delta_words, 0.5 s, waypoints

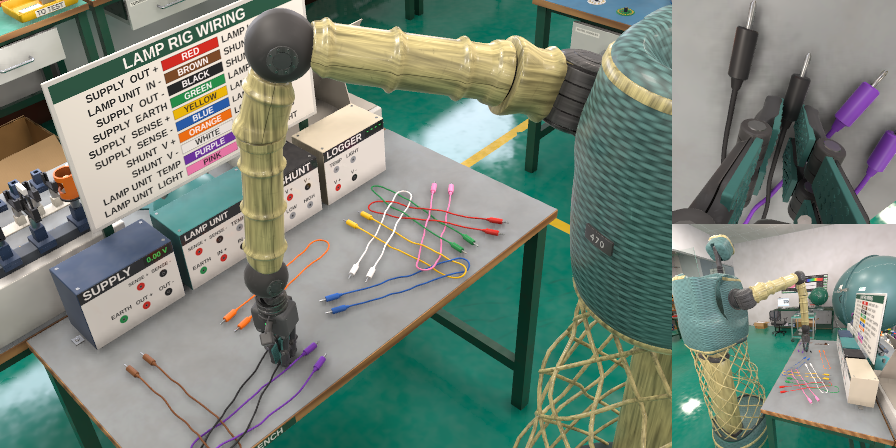R -215 1264 1174, 2 100 5, 90 1 -43, 13. Base. Camera 2064, -5 62 78, 100 8 0

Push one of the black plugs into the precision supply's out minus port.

R left 20 up 24 away 8 ccw 7 close 12 B500500500
